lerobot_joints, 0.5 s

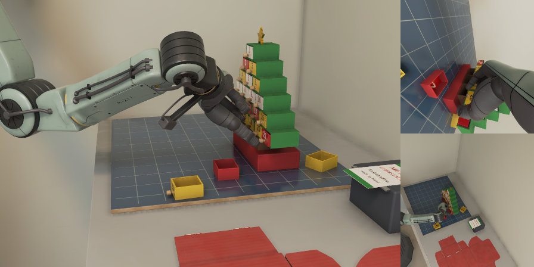R joints 34 21 94 54 -95 -122, 654 -165 93, 70 -3 -71, 4 100 0, 29, tips 20 23 149, 19 90 150, 8 52 89, -13 49 80. Torso joints 636. Base. Camera 375 -938 363, 22 93 -31, 97 -23 -1
{"j1.pos": 33.7, "j2.pos": 21.0, "j3.pos": 93.5, "j4.pos": 54.0, "j5.pos": -94.9, "j6.pos": -122.0, "grip.pos": 25, "thumb_x.pos": 19.6, "thumb_y.pos": 22.6, "thumb_z.pos": 148.8, "index_x.pos": 19.4, "index_y.pos": 89.8, "index_z.pos": 150.0, "middle_x.pos": 8.1, "middle_y.pos": 52.1, "middle_z.pos": 89.1, "ring_x.pos": -13.4, "ring_y.pos": 48.5, "ring_z.pos": 79.7, "t1.pos": 635.7, "forward.pos": 0.0, "left.pos": 0.0, "turn_left.pos": 0.0}

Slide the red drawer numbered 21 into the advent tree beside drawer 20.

{"j1.pos": 33.4, "j2.pos": 21.4, "j3.pos": 92.9, "j4.pos": 53.9, "j5.pos": -94.5, "j6.pos": -122.1, "grip.pos": 26, "thumb_x.pos": 19.6, "thumb_y.pos": 22.7, "thumb_z.pos": 148.8, "index_x.pos": 19.3, "index_y.pos": 90.2, "index_z.pos": 150.0, "middle_x.pos": 8.1, "middle_y.pos": 52.4, "middle_z.pos": 89.2, "ring_x.pos": -13.4, "ring_y.pos": 48.5, "ring_z.pos": 79.8, "t1.pos": 635.7, "forward.pos": 0.0, "left.pos": 0.0, "turn_left.pos": 0.0}
